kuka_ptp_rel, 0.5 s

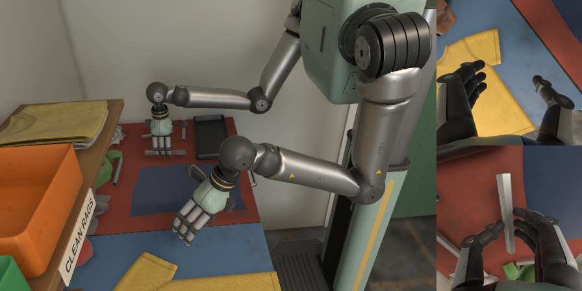R joints 22 -3 -2 83 -8 -104 -74, 585 -192 843, 0 0 -100, 10 100 0, 15, tips 0 -17 144, 23 15 146, 0 15 146, -23 15 146. L joints -9 -1 3 129 14 -94 29, 471 267 914, 42 -1 -91, -63 -72 -29, 84, tips 0 52 145, 23 -50 147, 0 -50 147, -23 -50 147. Torso joints 811. Base. Camera 444 830 1511, -5 -84 -54, -100 7 -3

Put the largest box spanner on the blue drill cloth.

R: PTP_REL {A1 0.00, A2 -0.13, A3 -5.28, A4 0.68, A5 6.77, A6 -0.68, A7 13.10}
R: GRIP(0.0)
L: GRIP(84.8)
